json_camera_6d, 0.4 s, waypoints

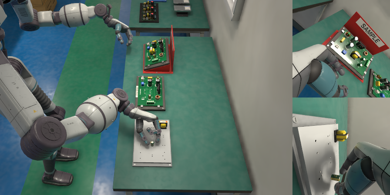R 27 201 1287, 24 96 -12, 96 -22 15, 13, tips 21 35 153, 23 82 154, 8 54 92. L -132 -352 1734, 23 92 -30, -79 0 -61, 30, tips 22 -33 153, 30 -83 154, 6 -83 154. Base. Camera 1122, 1 -69 -73
{"right": {"position": [0.027, 0.201, 1.287], "rotation": [-0.115, 0.151, 0.982, 0.963, -0.224, 0.147], "gripper": 0.013, "thumb": [0.021, 0.035, 0.153], "index": [0.023, 0.082, 0.154], "middle": [0.008, 0.054, 0.092]}, "left": {"position": [-0.132, -0.352, 1.734], "rotation": [0.568, -0.382, -0.729, -0.789, -0.003, -0.614], "gripper": 0.030, "thumb": [0.022, -0.033, 0.153], "index": [0.030, -0.083, 0.154], "middle": [0.006, -0.083, 0.154]}, "base": [0.000, 0.000, 0.000]}

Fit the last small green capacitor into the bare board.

{"right": {"position": [0.027, 0.206, 1.293], "rotation": [-0.114, 0.150, 0.982, 0.963, -0.226, 0.146], "gripper": 0.013, "thumb": [0.021, 0.034, 0.153], "index": [0.023, 0.082, 0.155], "middle": [0.008, 0.054, 0.092]}, "left": {"position": [-0.132, -0.352, 1.734], "rotation": [0.566, -0.386, -0.729, -0.788, 0.006, -0.615], "gripper": 0.030, "thumb": [0.021, -0.033, 0.153], "index": [0.030, -0.082, 0.154], "middle": [0.006, -0.084, 0.154]}, "base": [0.000, 0.000, 0.000]}
